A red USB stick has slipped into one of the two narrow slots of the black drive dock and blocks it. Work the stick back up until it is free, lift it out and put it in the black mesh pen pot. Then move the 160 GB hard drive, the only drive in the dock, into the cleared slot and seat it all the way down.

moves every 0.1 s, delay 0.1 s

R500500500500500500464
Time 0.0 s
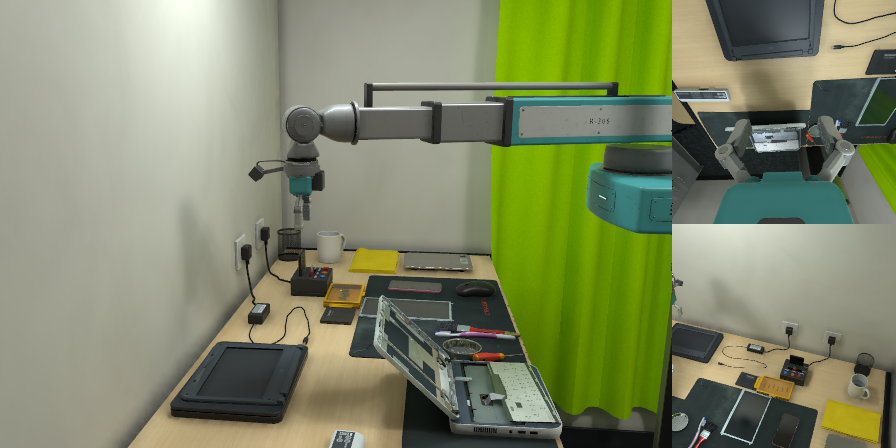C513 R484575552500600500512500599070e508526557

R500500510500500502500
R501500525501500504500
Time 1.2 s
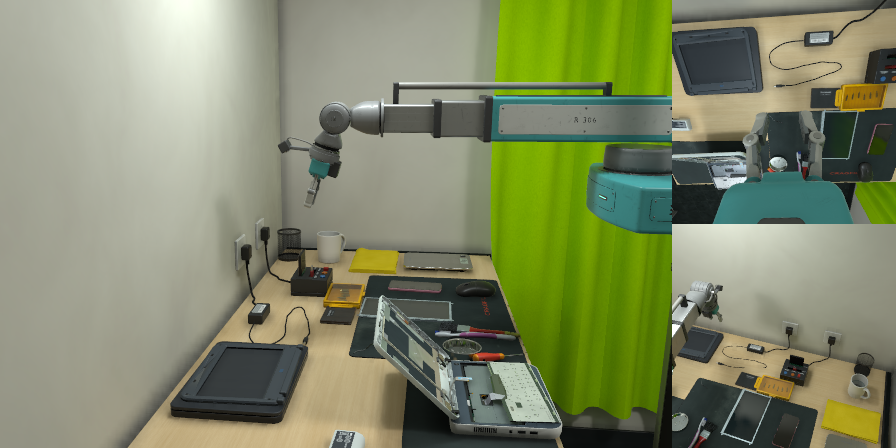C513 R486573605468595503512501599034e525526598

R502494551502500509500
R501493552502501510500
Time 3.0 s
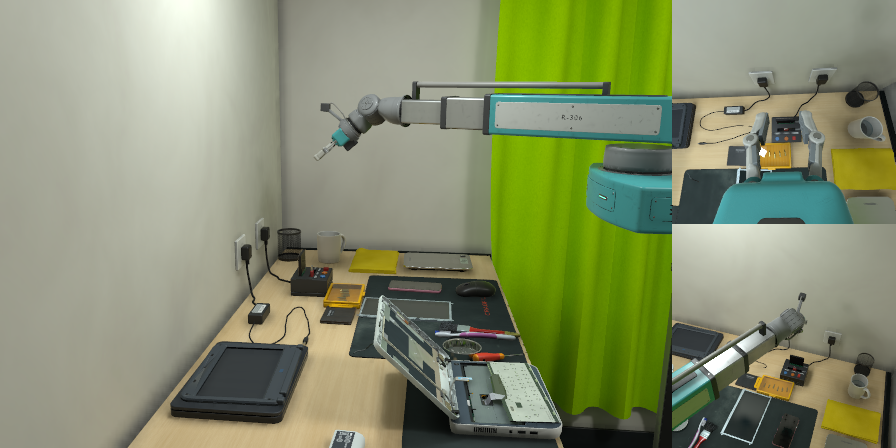C513 R488558691424565509512500599034e545526673

hold
R500501500
R500504500e500504499
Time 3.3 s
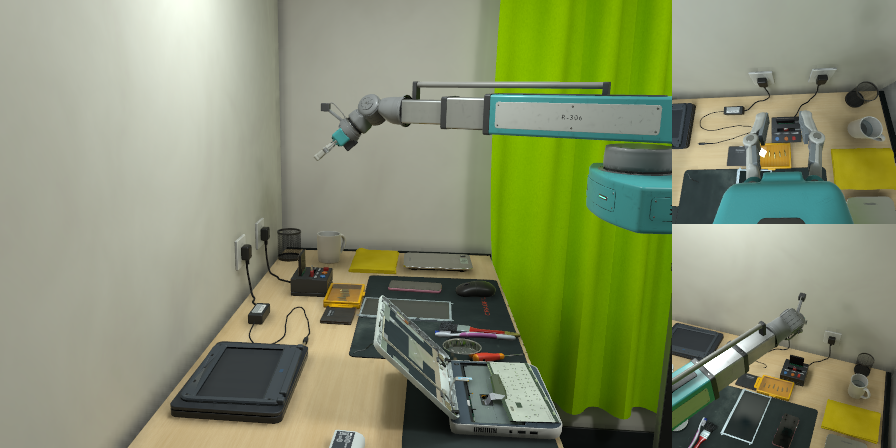C513 R488558691424565509512500599034e545526673

R500508500e500509499
R500513500e500513499
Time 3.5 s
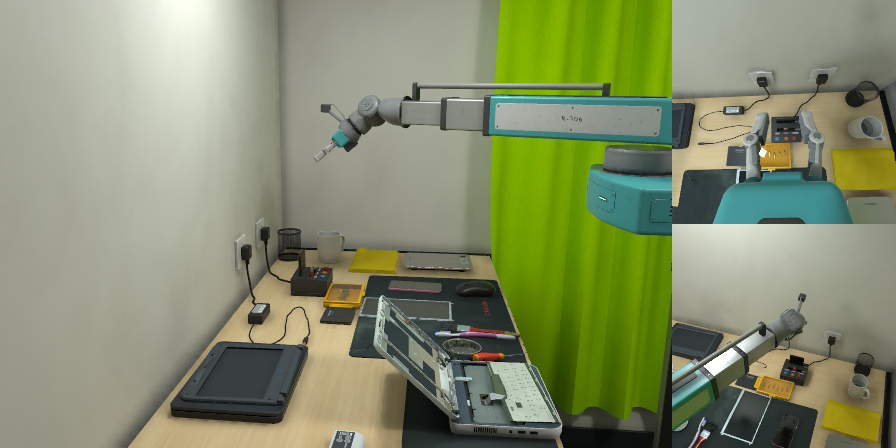C513 R488560691424565509512500599034e545528673

R500517500e500517499
R500520500e500520499
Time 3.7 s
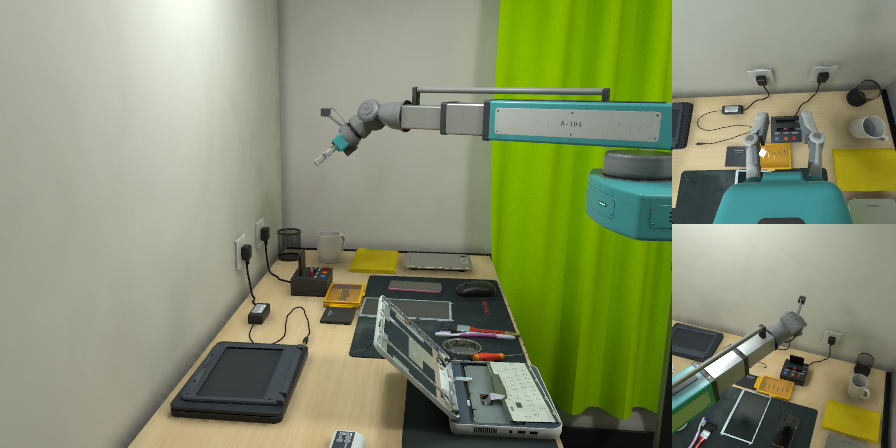C513 R488563691424565509512500599034e545532673

R500523500e499521500
R500527500e498522500
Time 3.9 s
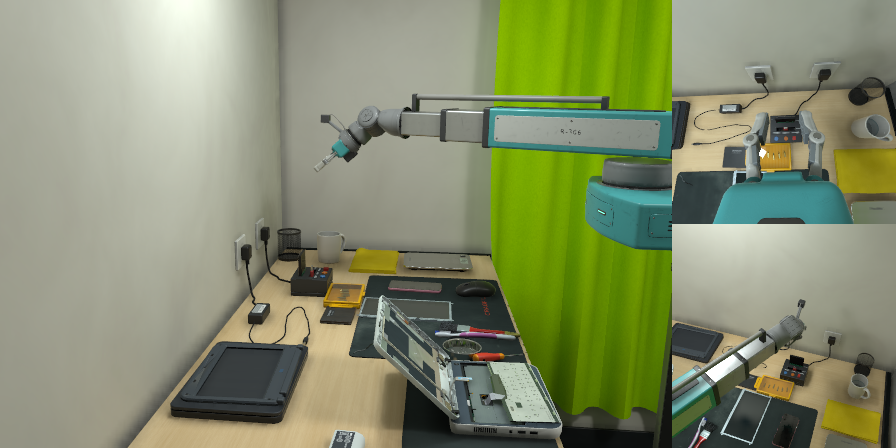C513 R488567691424565509512500599034e545534673

R500527500e498522500
R500526500e499522500
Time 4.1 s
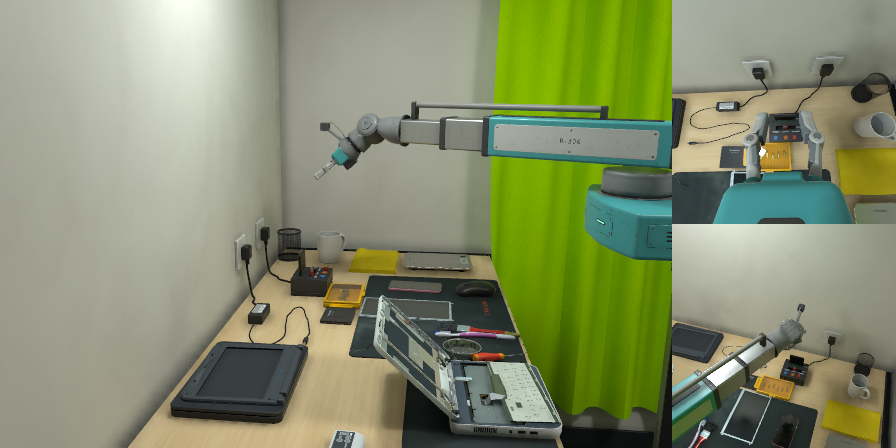C513 R488573691425566509512500599034e544539673

R500526500e499522499
R500525500e500522499
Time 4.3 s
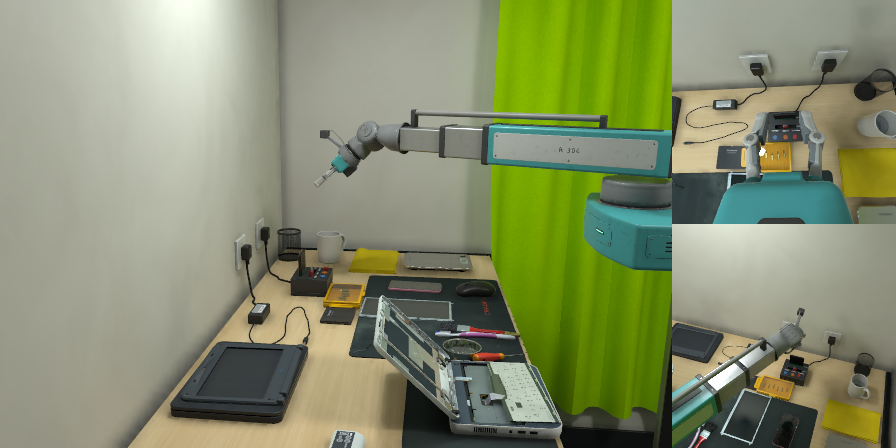C513 R488578691425566509512500599034e544544673

R500526500e500522500
R501526500e500522500
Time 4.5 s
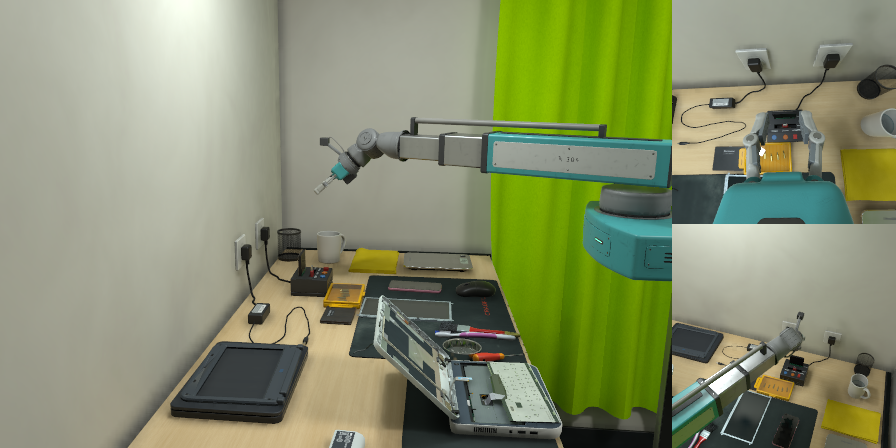C513 R488583691425566509512500599034e544549673

R500525500e500522499
R500525500e500522500
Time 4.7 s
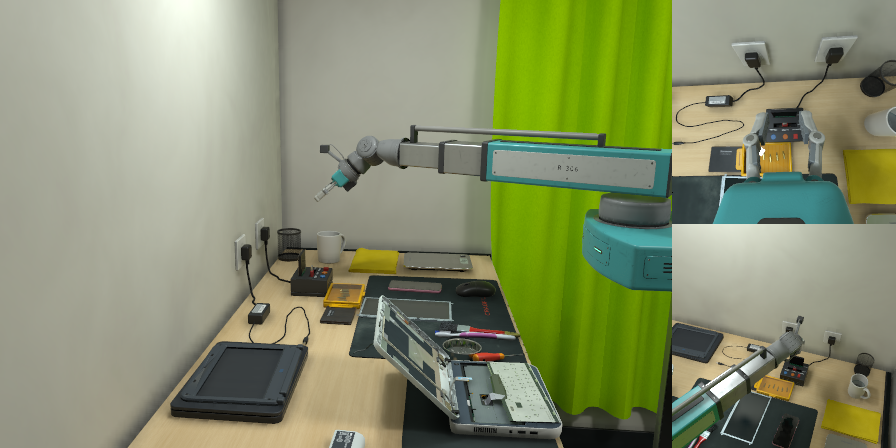C513 R488588691426566509512500599034e544554673

R500526500e500522500
R500526500e500522500
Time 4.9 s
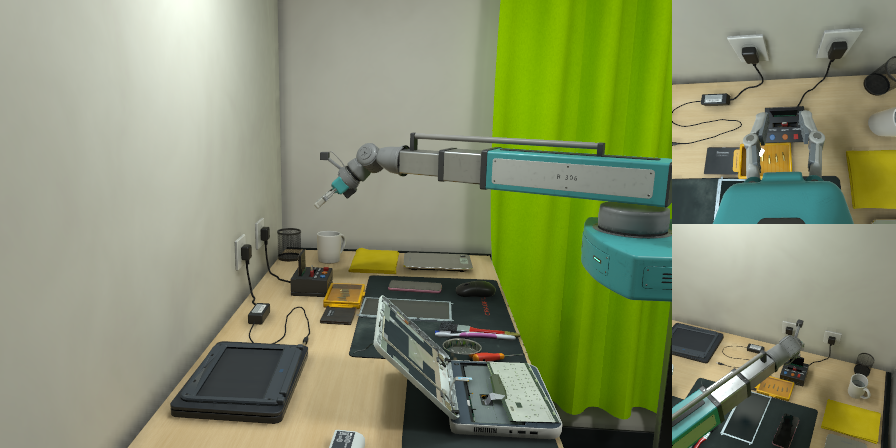C513 R488593691426566509512500599034e544559673

R500526500e500522500
R500525500e500522499
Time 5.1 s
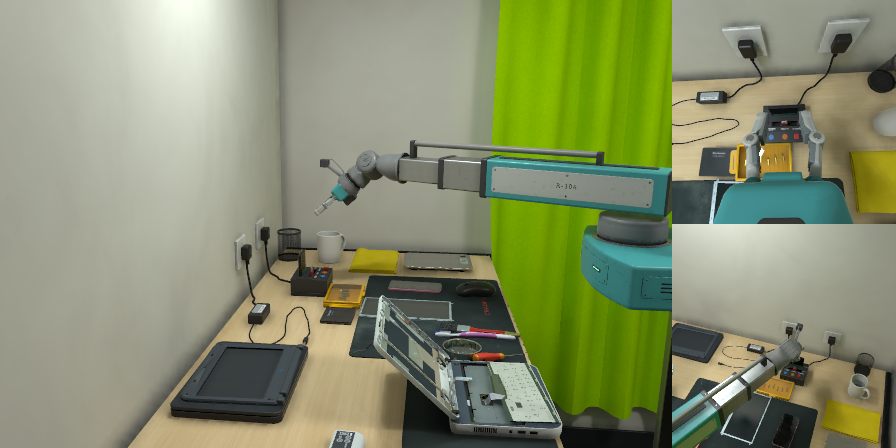C513 R488598691426566509512500599034e544564673

R500525500e500522499
R500525500e500522500
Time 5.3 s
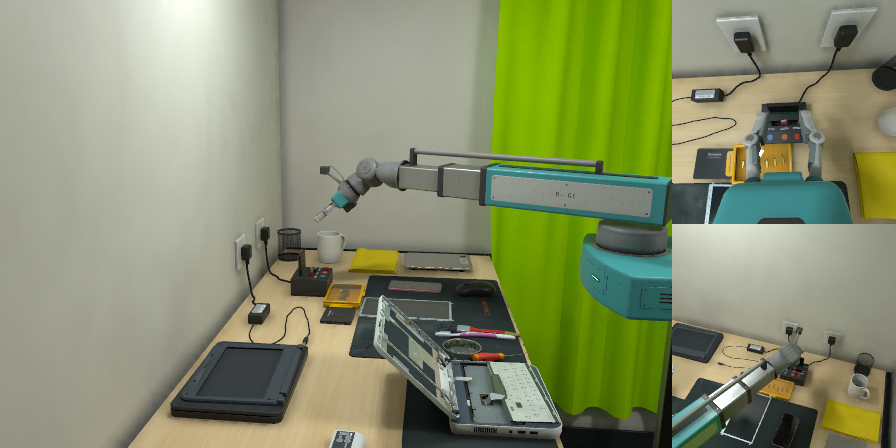C513 R488604691426566509512500599034e544572673

R500524500e500522500
R501525500e500522500
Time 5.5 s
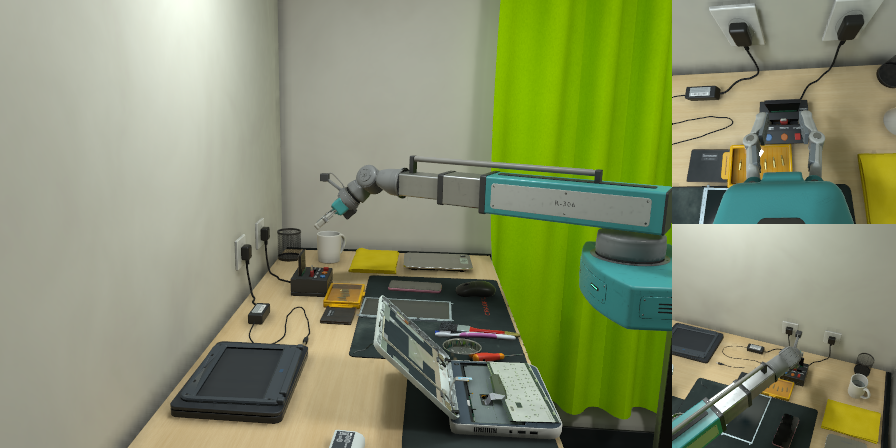C513 R488608691425566509512500599034e544574673

R501526500e500522500
R500525500e499522500
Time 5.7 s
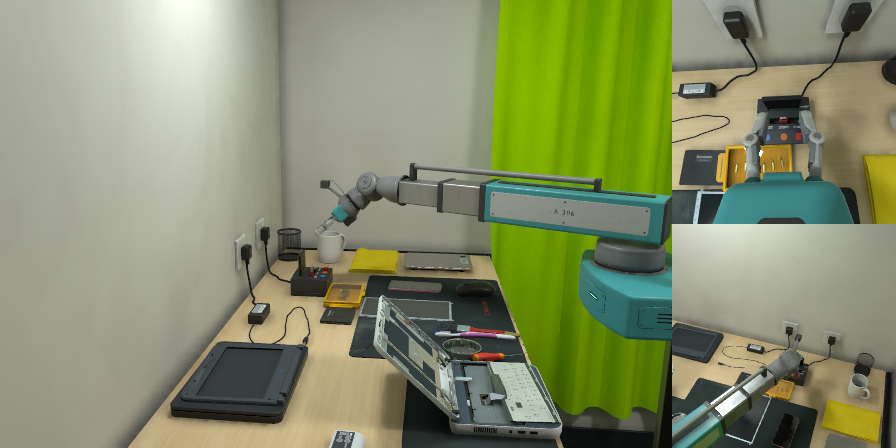C513 R488613691425566509512500599034e544579673

R500526500e499522500
R500525500e500522500
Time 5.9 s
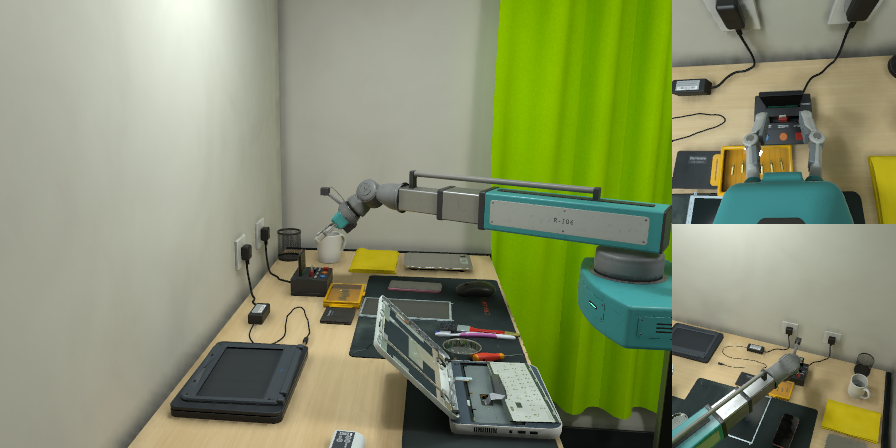C513 R488618691425566509512500599034e544584673

R500525500e500522500
R500524500e500522500
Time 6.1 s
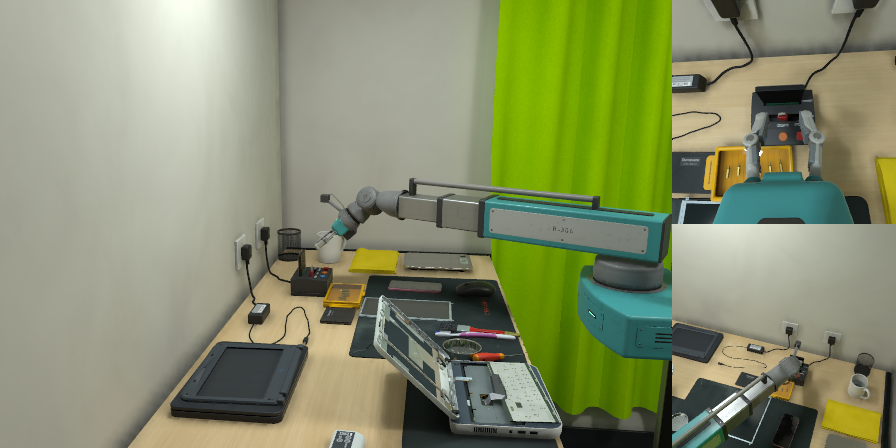C513 R488624691425566509512500599034e544592673

R500522500e501522499
R500519500e502521499
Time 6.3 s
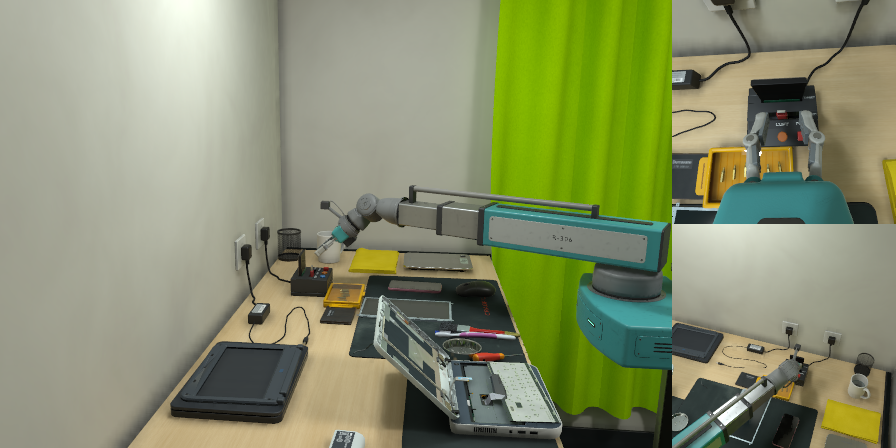C513 R488628691425566509512500599034e544594673

R500514500e501516499
R500508500e501509500
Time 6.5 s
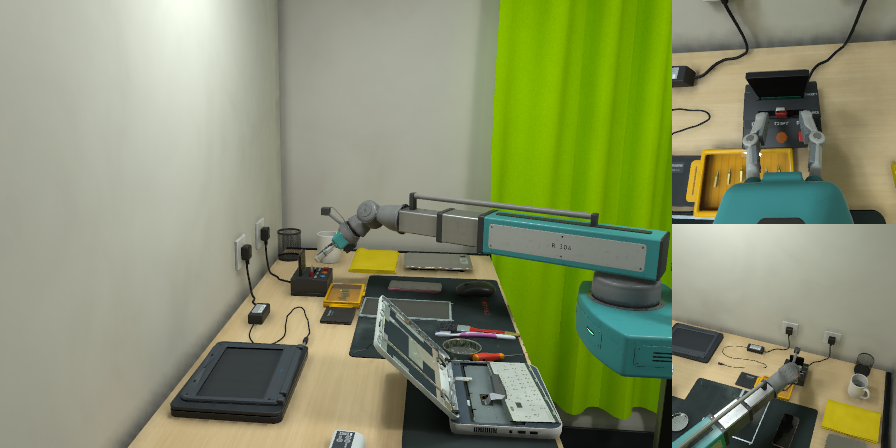C513 R488632691424565509512500599034e545601672

R500503500e500503500
hold
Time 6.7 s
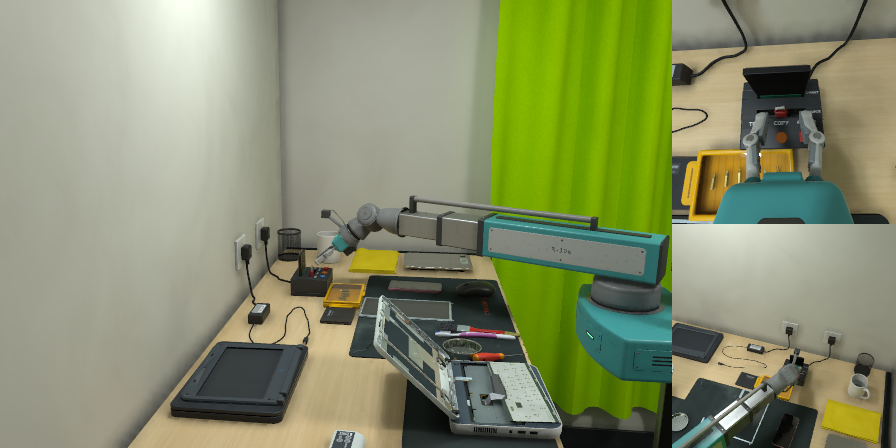C513 R488633691424565509512500599034e545601673

hold
R498503500500501498500
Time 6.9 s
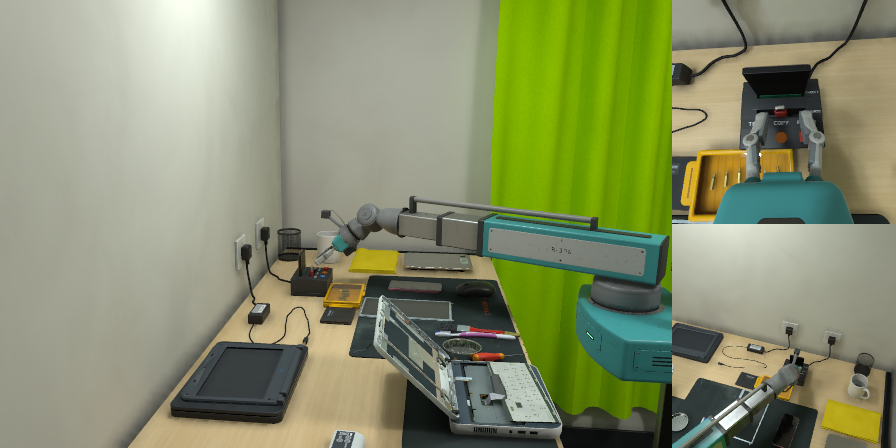C513 R488633691424565509512500599034e545601673

R495507499499501495500
R492509499499500493500
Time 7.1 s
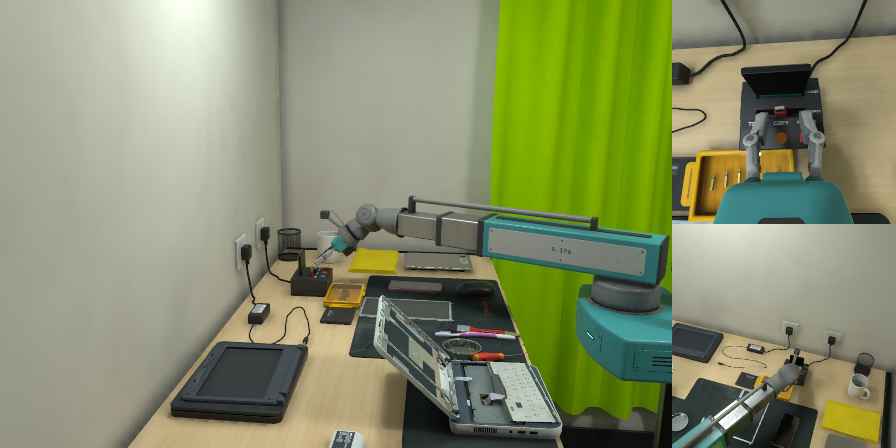C513 R487634691426567509513500599034e544601672

R492510499499500492500
R493510499499501491500
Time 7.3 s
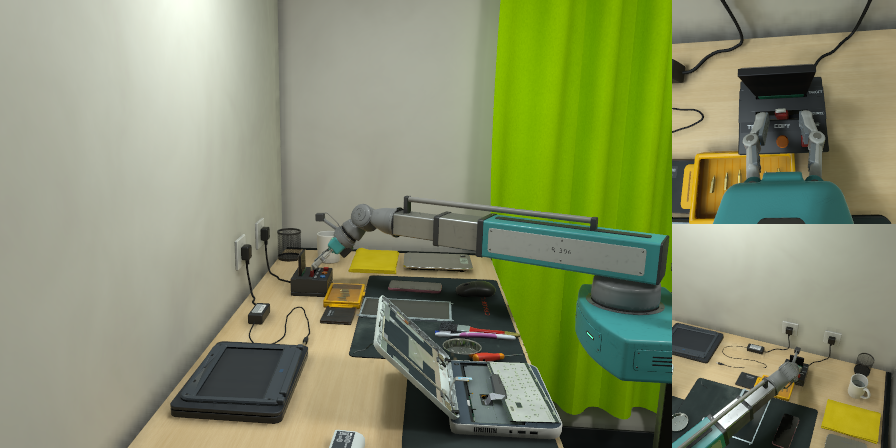C513 R485636691431572509513500599034e539601673

R494510499499501492500
R495507499499501493500
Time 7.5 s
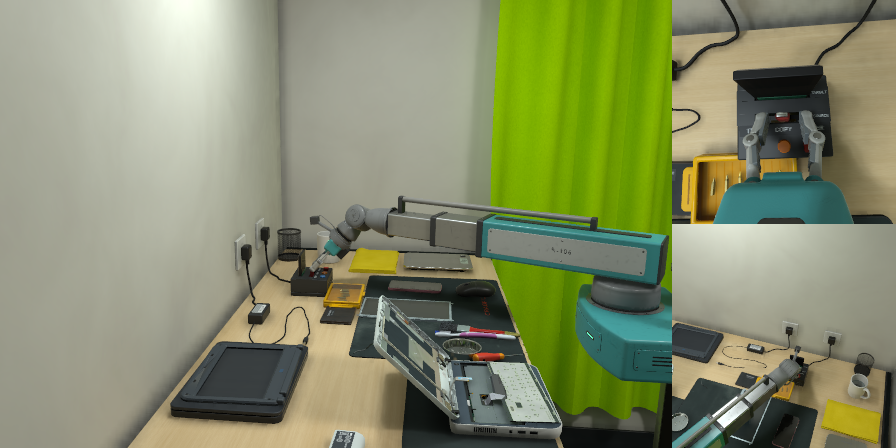C513 R484639691436576509513500599034e535601673

R497505499499500495500
hold
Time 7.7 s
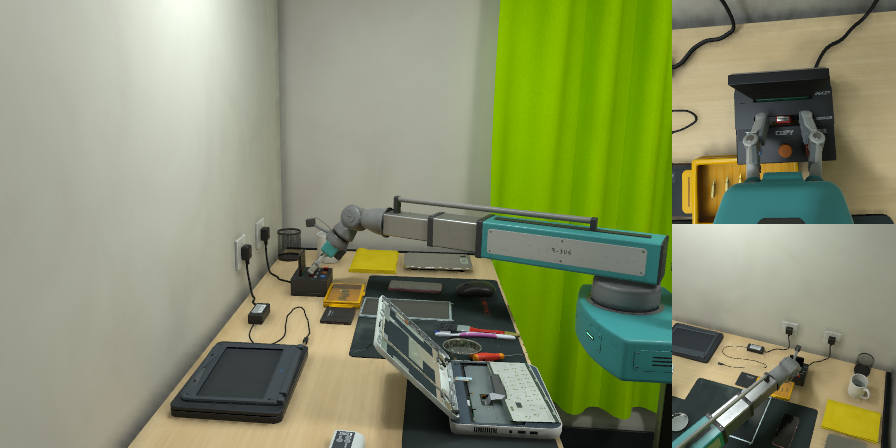C513 R483639691438578509514500599034e534601673

R500501500500500499500
R500500500500500499466
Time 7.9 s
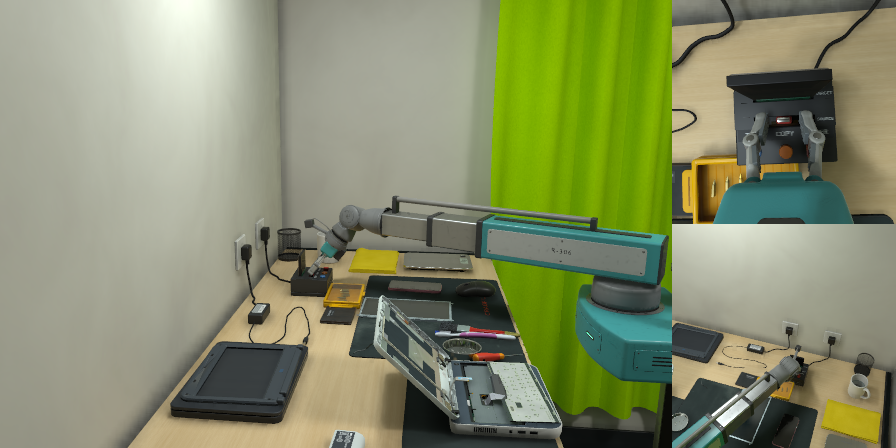C513 R483640691439579508514500599034e533601673

R500500500500500500500
hold
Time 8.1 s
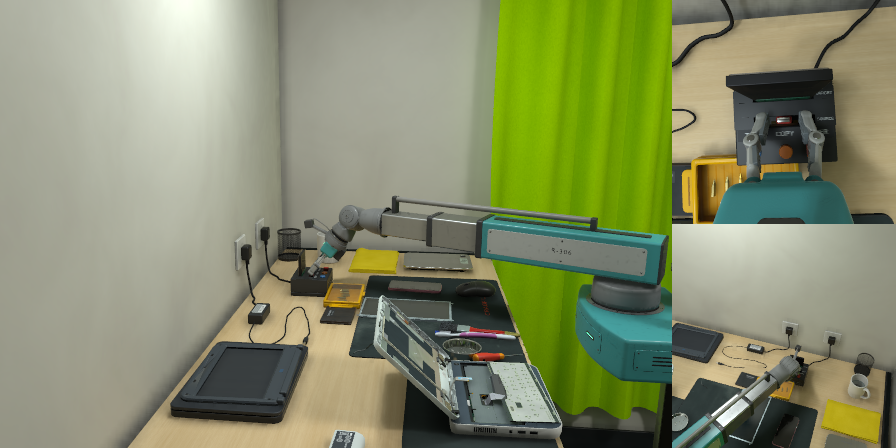C513 R483640691440579508514500599031e533601673

hold
hold
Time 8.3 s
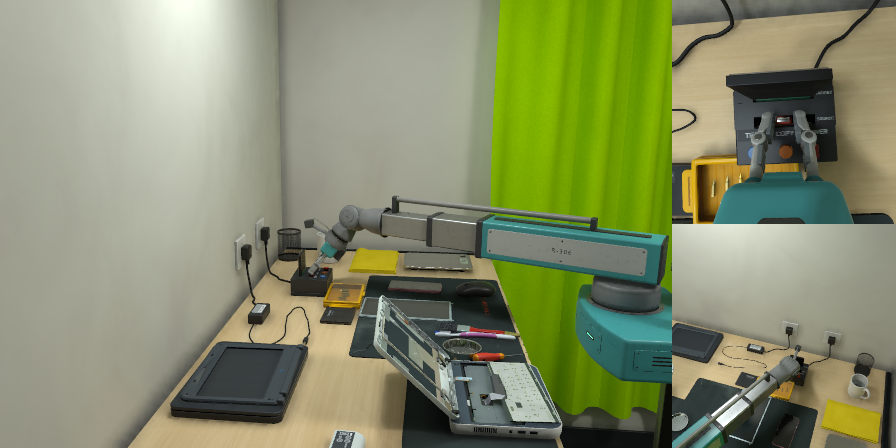C513 R483640691440579508514500599018e533601673

hold
hold
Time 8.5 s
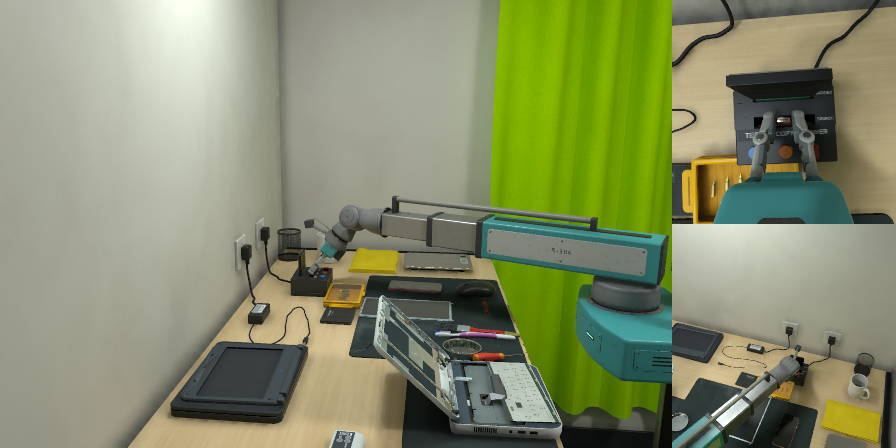C513 R483640691440579508514500599017e533601673

hold
hold
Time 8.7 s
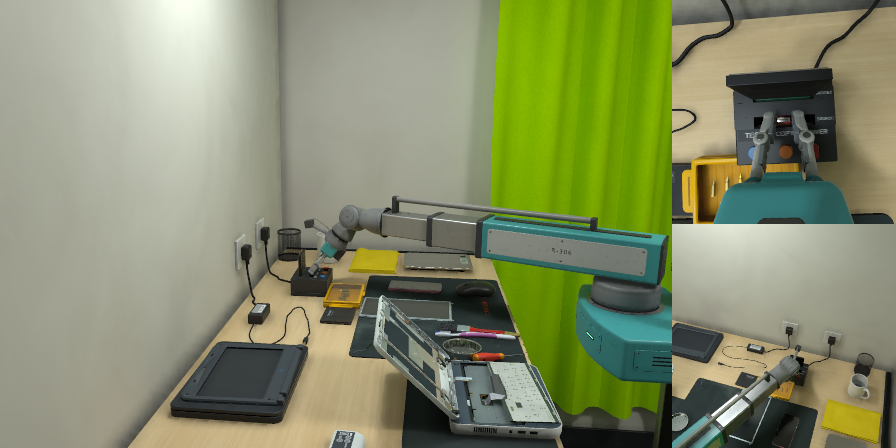C513 R483640691440579508514500599017e533601673

hold
R500498500
R500493500e500493500
R500486500e500486500
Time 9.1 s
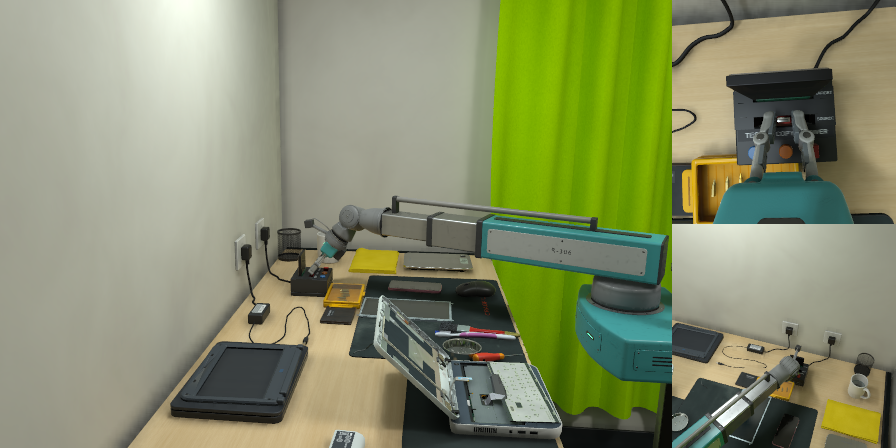C513 R483640691439579508514500599017e533601673

R500479500e500481500
R500474500e502478500
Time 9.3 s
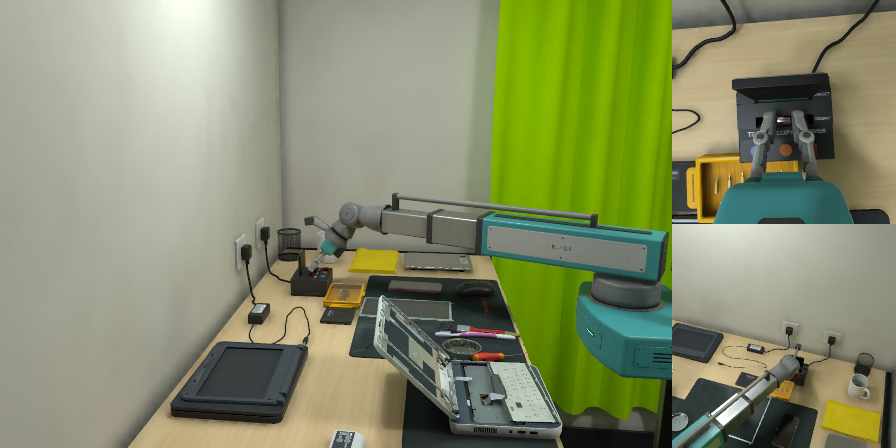C513 R483637691439579508514500599017e533598673

R500471500e503478500
R500472500e502478500
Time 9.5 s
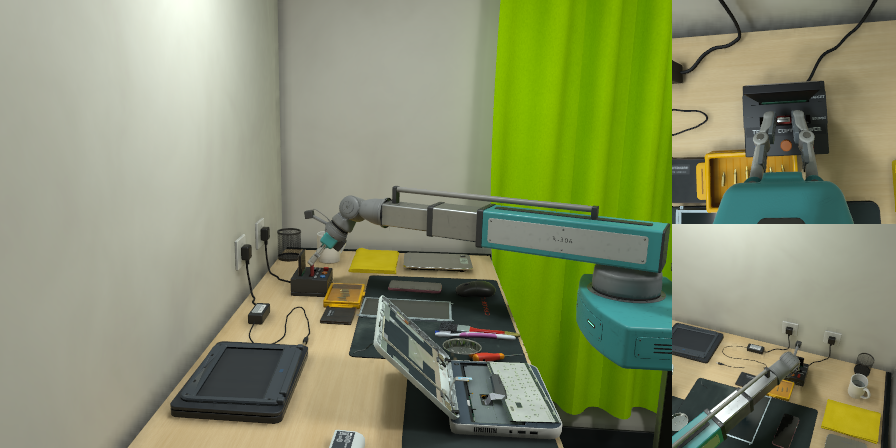C513 R483630691439578508514500599017e533591673

R500473500e501478500
R500475500e500478500
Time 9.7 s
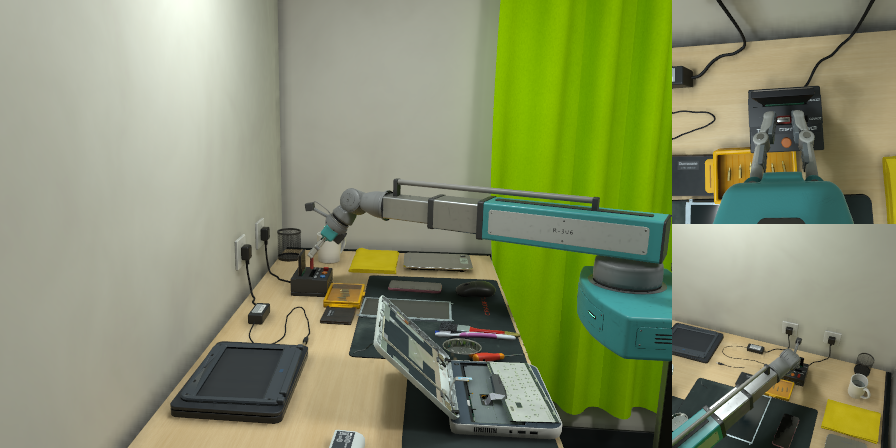C513 R483626691438578509514500599017e534588673

R500474500e500478500
R500474500e500478500
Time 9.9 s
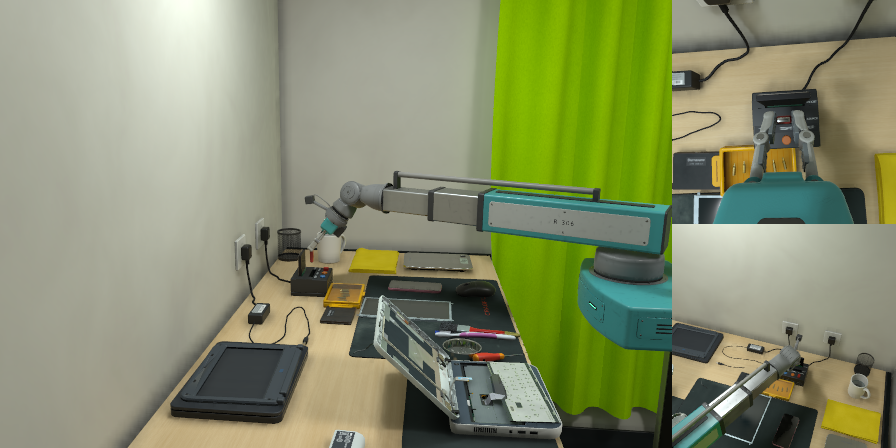C513 R483620691438578509514500599017e533581673

R500474500e501478500
R500475500e500478500
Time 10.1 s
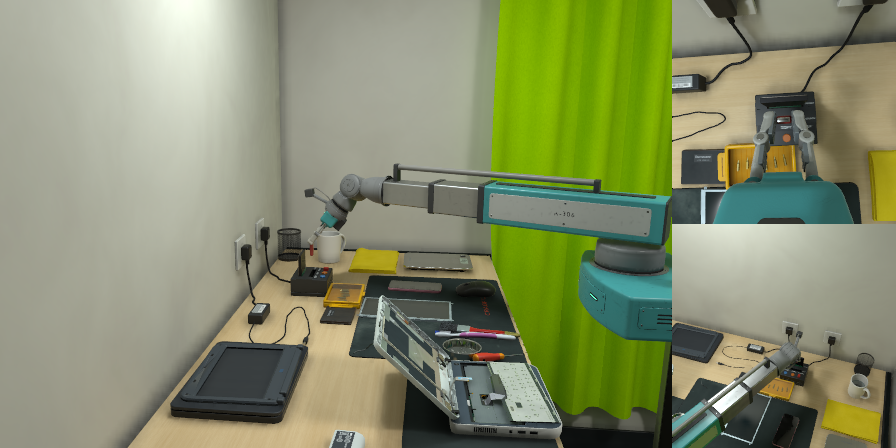C513 R483617691438578509514500599017e533578673

R500479500e498478500
R500485500e498484500
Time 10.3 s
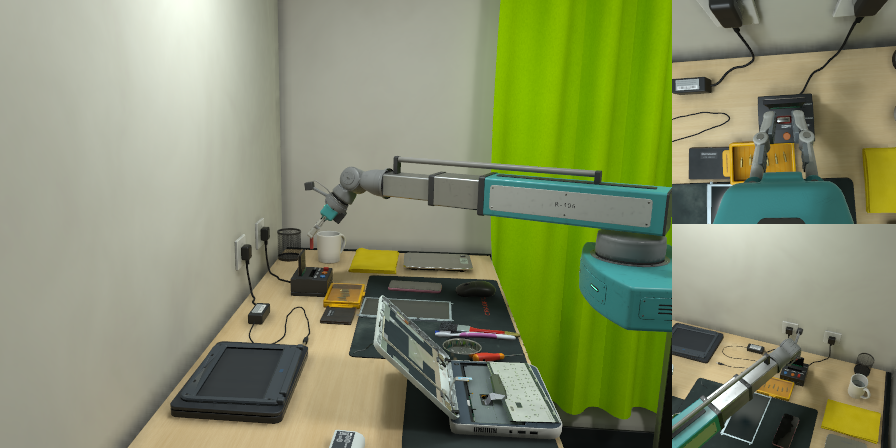C513 R483612691438578509514500599017e533573673

hold
hold
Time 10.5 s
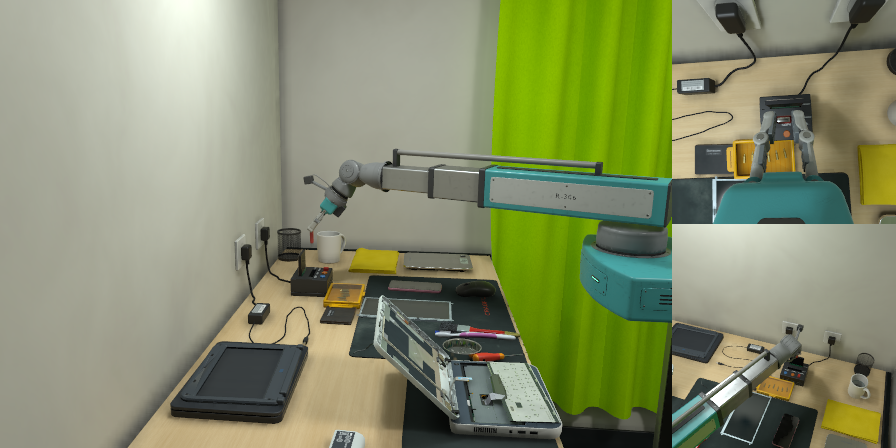C513 R483608691440579508514500599017e533569673

R500501502
R497502514499503498500
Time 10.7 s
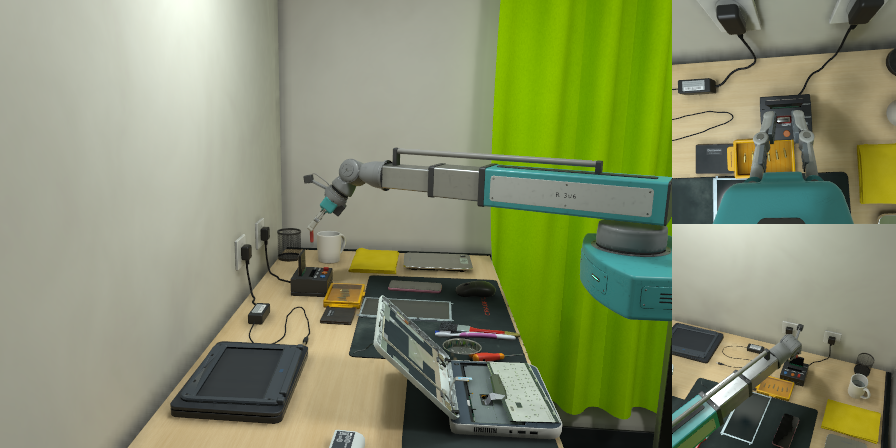C513 R483608691440579508514500599017e533569673

R493504528498506496500
R489507539497508494500
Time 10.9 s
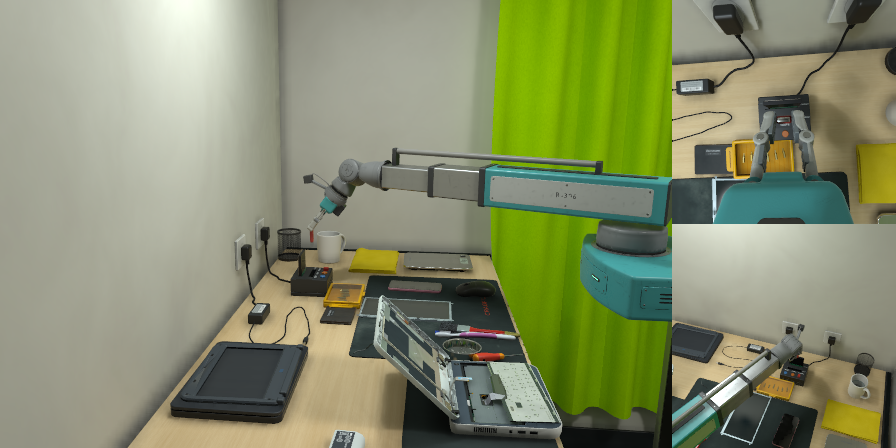C513 R482608693440580509515500599017e532569675

R488507545497509493500
R487507547497509492500
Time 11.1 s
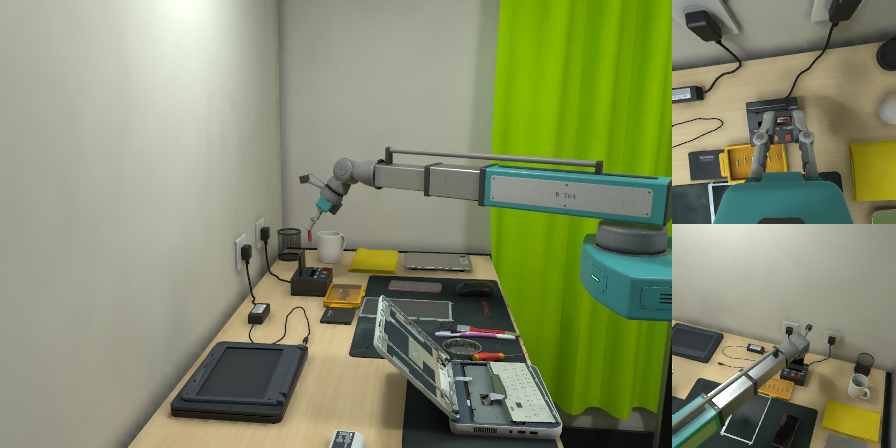C513 R479610704446583511523502597017e524569686

R487507547496509492500
R488506547496509492500
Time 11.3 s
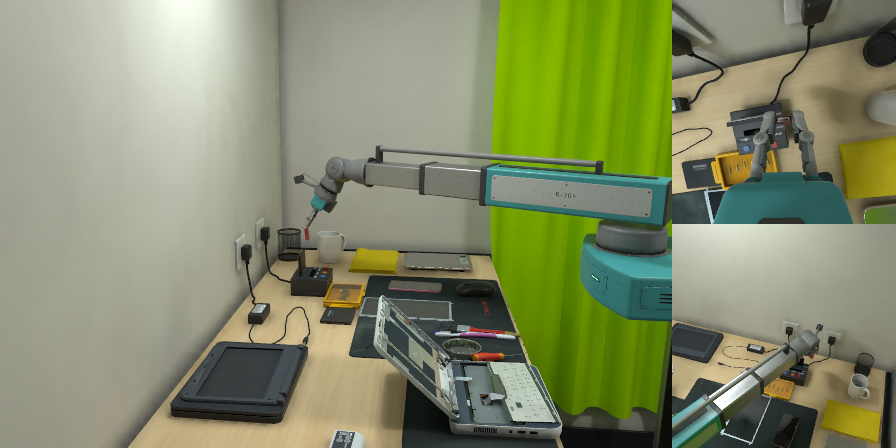C513 R477611712450586512528503596017e521569691

R488506547497510493500
R487505546497510493500
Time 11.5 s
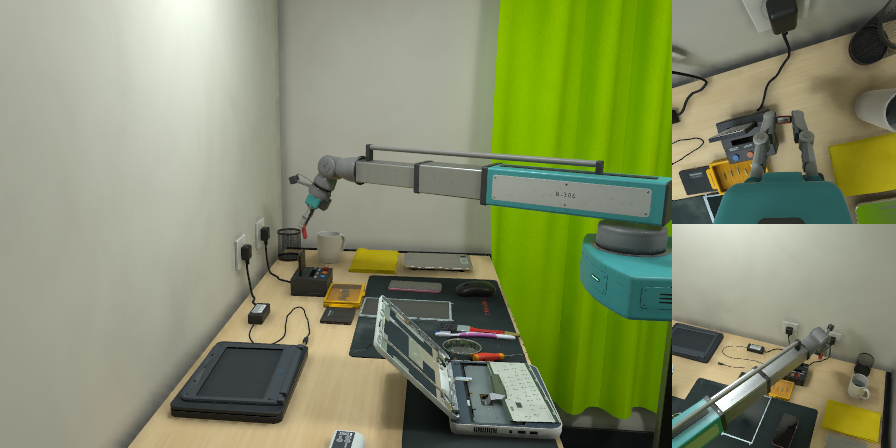C513 R474613722456589512534504594017e515569701

R487505546497509493500
R487505547497509492500
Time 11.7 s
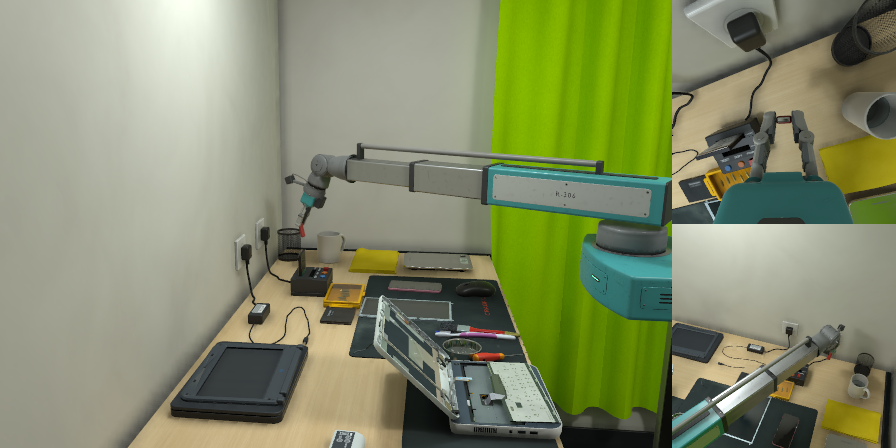C513 R470614735464592513543504590017e506569715

R488505547497510492500
R488504547497510493500
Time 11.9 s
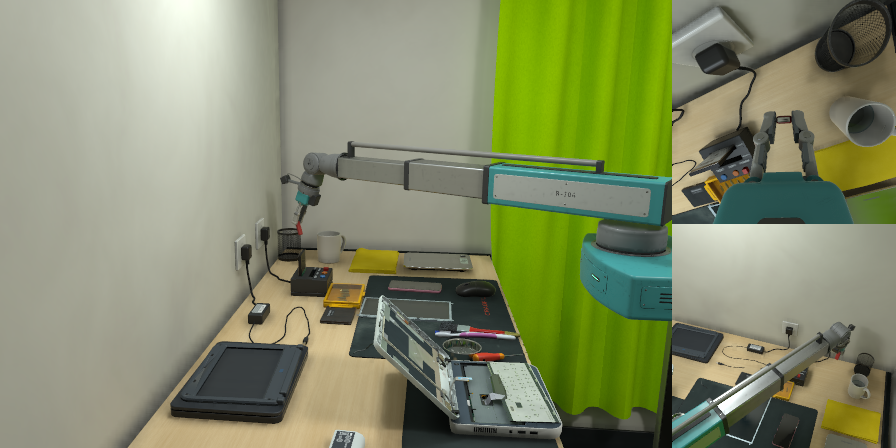C513 R468615745470595513550503587017e499569725

R488504546497509493500
R487504546497509493500
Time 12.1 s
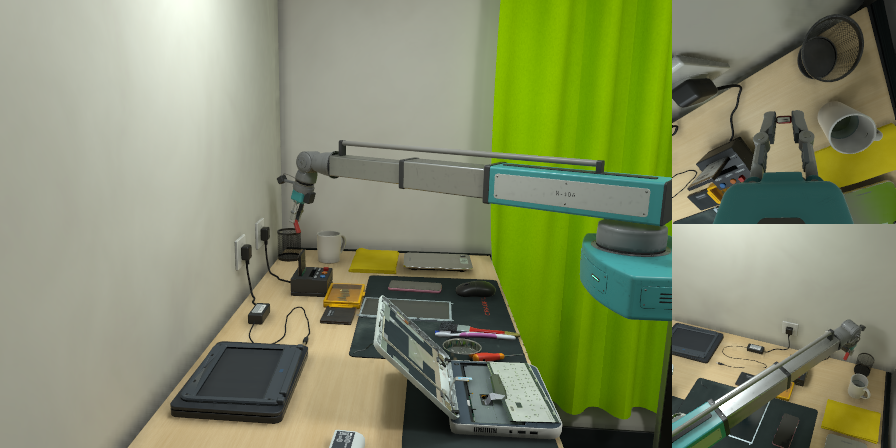C513 R466616753475596513555503584017e496569730

R488503545497509493500
R491501537497507494500
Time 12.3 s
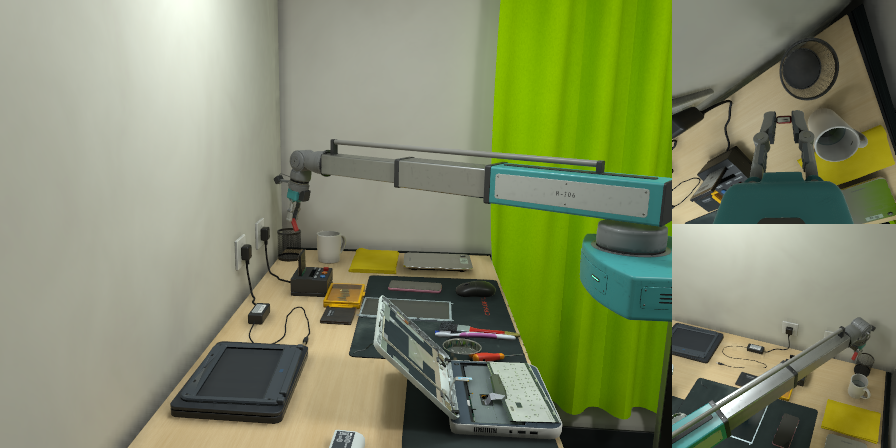C513 R463617763481597512561502580017e490569740

R493500525498505496500
R496500512499503498500
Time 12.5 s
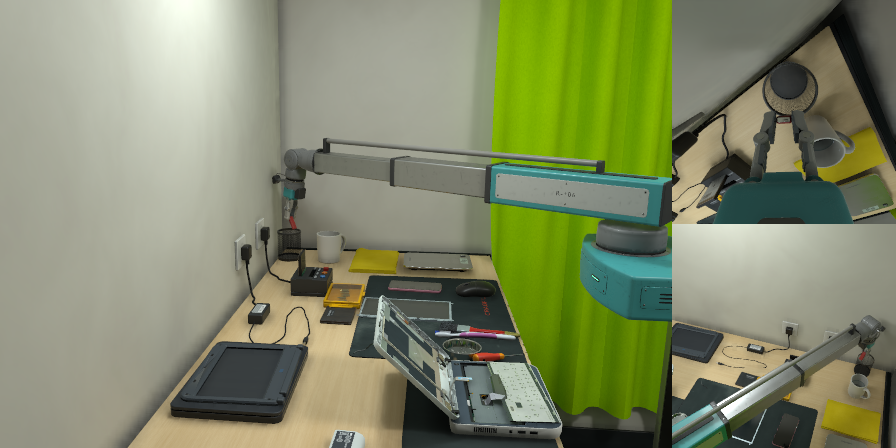C513 R460617772487598511565501576017e485569749

R499500504
hold
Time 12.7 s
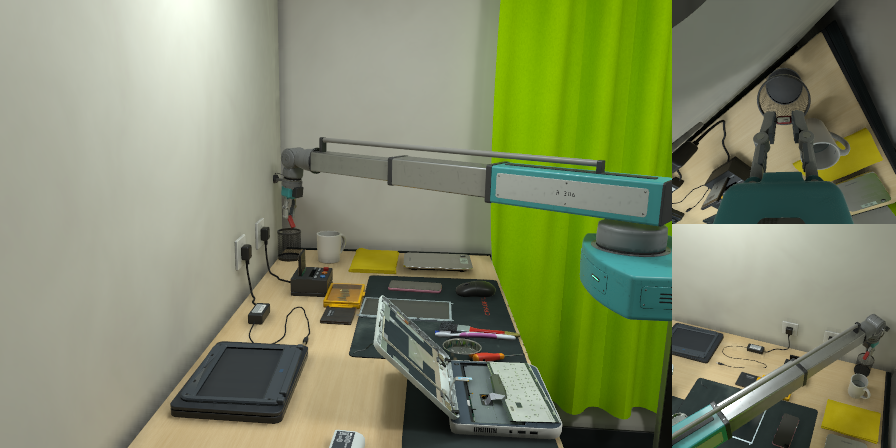C513 R459617775489599510567500574017e483569753

hold
hold
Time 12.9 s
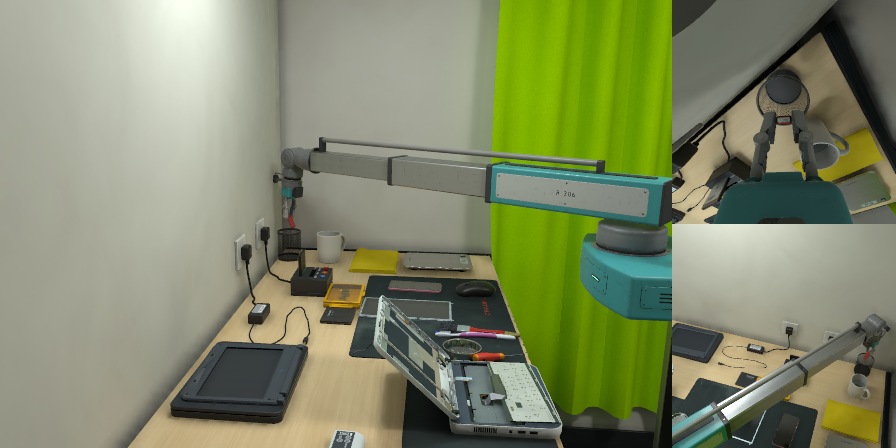C513 R459617775489599510567500574017e483569753

R500504500e501505499
R500511500e501512499
